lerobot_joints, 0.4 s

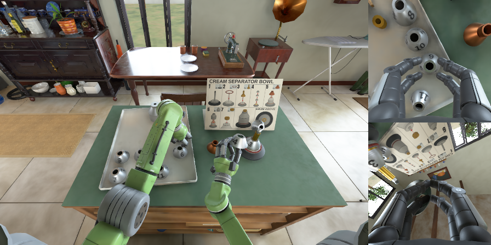R joints -22 -63 72 73 -104 -54 70, 507 -201 174, 92 -32 23, 18 86 48, 0, tips 18 -4 146, 18 6 146, -18 6 146, -18 -6 146. L joints -19 -7 86 32 41 -116 123, 568 18 102, 25 -12 -96, -44 -90 0, 30, tips 18 23 146, 18 -23 147, -18 -23 146, -18 23 147. Torso joints 726. Base. Camera 113 -1 694, 70 0 -72, 0 -100 0
{"right_j1.pos": -21.6, "right_j2.pos": -62.7, "right_j3.pos": 72.0, "right_j4.pos": 72.6, "right_j5.pos": -103.5, "right_j6.pos": -53.8, "right_j7.pos": 69.7, "right_grip.pos": 0, "right_thumb_x.pos": 18.4, "right_thumb_y.pos": -3.7, "right_thumb_z.pos": 146.2, "right_index_x.pos": 18.4, "right_index_y.pos": 6.2, "right_index_z.pos": 145.6, "right_middle_x.pos": -18.4, "right_middle_y.pos": 5.8, "right_middle_z.pos": 145.6, "right_ring_x.pos": -18.4, "right_ring_y.pos": -5.7, "right_ring_z.pos": 145.7, "left_j1.pos": -19.3, "left_j2.pos": -7.2, "left_j3.pos": 86.3, "left_j4.pos": 31.8, "left_j5.pos": 40.8, "left_j6.pos": -116.3, "left_j7.pos": 122.7, "left_grip.pos": 23, "left_thumb_x.pos": 18.4, "left_thumb_y.pos": 22.6, "left_thumb_z.pos": 146.3, "left_index_x.pos": 18.4, "left_index_y.pos": -23.0, "left_index_z.pos": 146.8, "left_middle_x.pos": -18.4, "left_middle_y.pos": -23.3, "left_middle_z.pos": 146.5, "left_ring_x.pos": -18.4, "left_ring_y.pos": 23.0, "left_ring_z.pos": 146.5, "t1.pos": 725.6, "forward.pos": 0.0, "left.pos": 0.0, "turn_left.pos": 0.0}

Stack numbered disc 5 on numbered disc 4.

{"right_j1.pos": -21.6, "right_j2.pos": -62.6, "right_j3.pos": 72.0, "right_j4.pos": 72.5, "right_j5.pos": -103.5, "right_j6.pos": -53.8, "right_j7.pos": 69.7, "right_grip.pos": 0, "right_thumb_x.pos": 18.4, "right_thumb_y.pos": 11.8, "right_thumb_z.pos": 137.8, "right_index_x.pos": 18.4, "right_index_y.pos": -15.7, "right_index_z.pos": 133.5, "right_middle_x.pos": -18.4, "right_middle_y.pos": -16.0, "right_middle_z.pos": 133.2, "right_ring_x.pos": -18.4, "right_ring_y.pos": 17.1, "right_ring_z.pos": 132.9, "left_j1.pos": -21.5, "left_j2.pos": -0.1, "left_j3.pos": 91.7, "left_j4.pos": 24.3, "left_j5.pos": 48.0, "left_j6.pos": -125.3, "left_j7.pos": 128.7, "left_grip.pos": 23, "left_thumb_x.pos": 18.4, "left_thumb_y.pos": 22.7, "left_thumb_z.pos": 146.3, "left_index_x.pos": 18.4, "left_index_y.pos": -22.6, "left_index_z.pos": 146.8, "left_middle_x.pos": -18.4, "left_middle_y.pos": -23.4, "left_middle_z.pos": 146.4, "left_ring_x.pos": -18.4, "left_ring_y.pos": 23.3, "left_ring_z.pos": 146.6, "t1.pos": 725.6, "forward.pos": 0.0, "left.pos": 0.0, "turn_left.pos": 0.0}
